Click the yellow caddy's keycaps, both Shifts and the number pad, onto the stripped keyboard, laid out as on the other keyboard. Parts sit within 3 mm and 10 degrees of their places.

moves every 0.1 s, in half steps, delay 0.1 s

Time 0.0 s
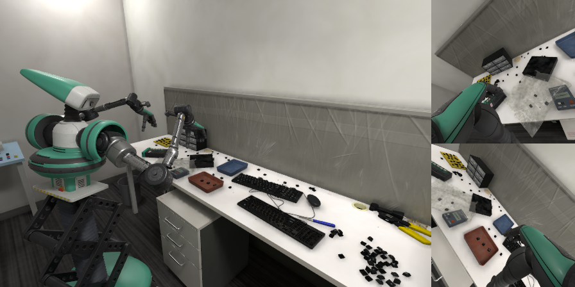C519 R471591527499600499541501591096t515488623i521606624m504606625r487607622l472604602e445597444 L393587599500600500460500409096t515512623i521394624m504394625r487393622l472396602e301560594

hold
R500504500e500510504 L500504500e504516503
R501518502e501530515 L501518502e510546506
R501534502498500501500e503552523 L501536502e517576511
R501548502e502566526 L502550504498500501500e521592514
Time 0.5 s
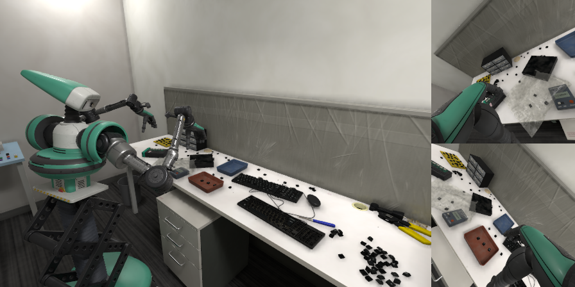C519 R471593527499600499541501591096t515488623i521606624m504606625r487607622l472604602e445600446 L393590599500600500460500409096t515512623i521394624m504394625r487393622l472396602e302564594

R502556504e500576527 L502558504e521598514
R501552502e499572525 L501552502e520590512
R500544500e502562521 L500544500e517578511
R499538498e504556521 L499538498e517568511
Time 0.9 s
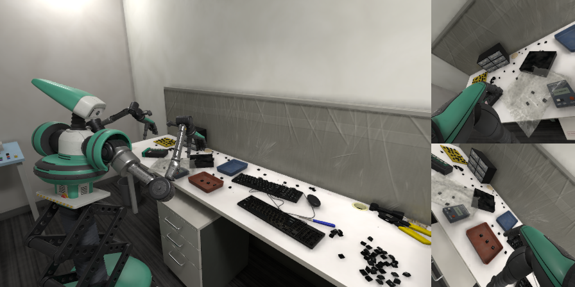C519 R471604527499600498541502591096t515488623i521606624m504606625r487607622l472604602e445615451 L393600600499600499460499409096t515512623i521394624m504394625r487393622l472396602e306584597

R497542499e504558521 L499542498e519572511
R498542501e506556520 L500540500e519570511
R500540500e506554521 L500538500e518562513
R499538498e507558523 L499538498e511548517
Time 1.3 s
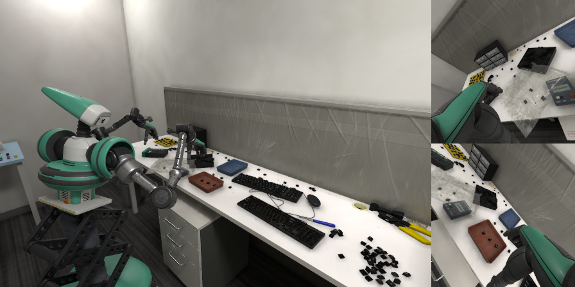C519 R471614527499600498541502591096t515488623i521606624m504606625r487607622l472604602e445628455 L393610600499600499460499409096t515512623i521394624m504394625r487393622l472396602e310599599

R498538496e508558525 L498536496e506536520
R498528496e514552527 L498528496e504524521
R498512496502500499500e515536524 L498512496502500499500e506512515
Re507516514 L498498496
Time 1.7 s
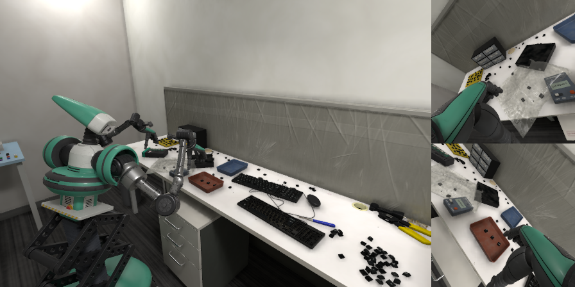C519 R471621527499600499541502591096t515488623i521606624m504606625r487607622l472604602e447640460 L393617599500600499460499408096t515512623i521394624m504394625r487393622l472396602e312608603

hold
hold
R499502498
R501502502
